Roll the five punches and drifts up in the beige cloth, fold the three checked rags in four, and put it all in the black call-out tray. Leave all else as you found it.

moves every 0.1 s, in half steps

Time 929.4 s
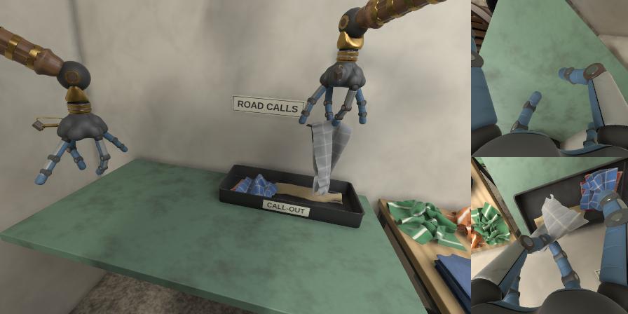C522 R582541441500600500478500597000t500491680i615500677m501510680r384500677e607448341 L384588422500600500407500536055t500537679i646500657m500463679r354500657e310464370

R502498504500528500500
R504498504500526500500
R504498504500526500500e489500513
R504496504502526500500
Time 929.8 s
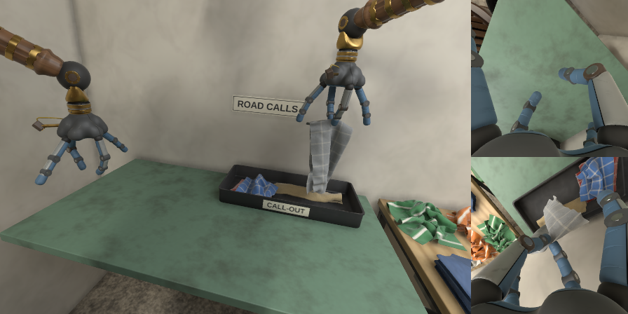C522 R583541442500600500498500600000t500491680i615500677m501510680r384500677e606448342 L384588422500600500407500536055t500537679i646500657m500463679r354500657e310464370

R504496506502526500500
R502498506500526500500
R502498506500526500500
R502498504500520500500
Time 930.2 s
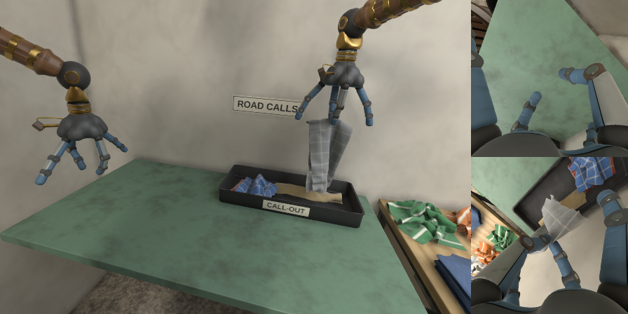C522 R583541444500600500519500598000t500491680i615500677m501510680r384500677e605448343 L384588422500600500407500536055t500537679i646500657m500463679r354500657e310464370

R502498502500514500500e489500511
hold
R502496498502502500500
hold
